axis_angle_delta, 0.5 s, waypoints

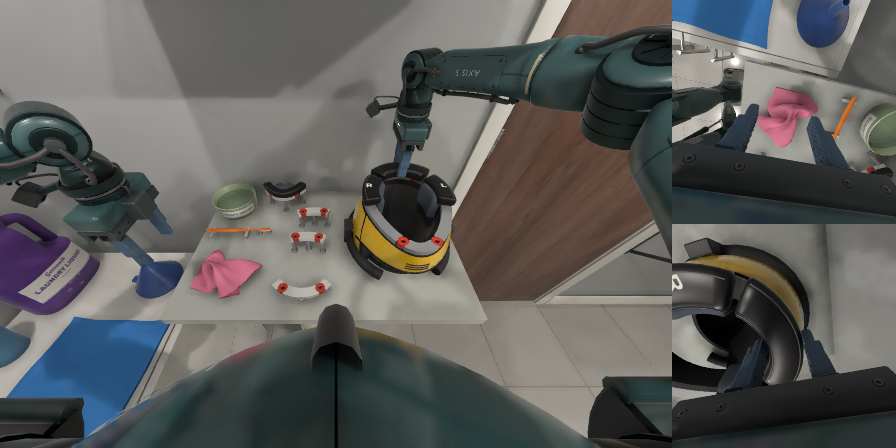R 606 -163 163, 1 0 -100, 100 0 1, 43. L 367 340 150, 0 0 -100, 100 0 0, 60. Base. Head 0 47. Camera 107 0 480, 68 0 -73, 0 -100 0

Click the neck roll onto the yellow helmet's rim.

right position: 0.0 0.1 -2.1; rotation: -0.01 0.96 0.28 0.2; gripper: 3.3
left position: 0.1 0.0 -0.1; rotation: 0.00 -0.21 0.98 0.1
base: 0.0 0.0 0.0
head: 0.0 -0.1
